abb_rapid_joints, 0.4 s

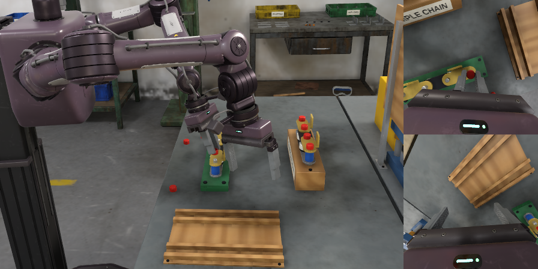R joints 123 55 -125 90 -76 11 78, 550 -369 182, 16 -4 -99, -69 71 -15, 110. L joints 103 4 -107 94 -62 -5 -32, 482 -100 110, 29 -18 -94, -54 -84 0, 20. Torso joints 714. Base. Camera 387 -1262 684, 5 91 -41, 100 -7 -4
T_ROB_R: MoveAbsJ [123.4,54.7,-125.3,90.2,-75.8,11.2,78.4], vmax, fine, tool0;
T_ROB_R: g_MoveTo 109.9;
T_ROB_L: MoveAbsJ [103.4,4.0,-107.2,94.0,-62.1,-5.0,-32.2], vmax, fine, tool0;
T_ROB_L: g_MoveTo 19.8;
Set_torso [714.1];
Set_base [0.0,0.0,0.0];

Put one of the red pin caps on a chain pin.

T_ROB_L: MoveAbsJ [103.3,3.5,-108.7,94.0,-60.5,-5.3,-31.9], vmax, fine, tool0;
T_ROB_L: g_MoveTo 0.7;
Set_base [0.0,0.1,0.0];
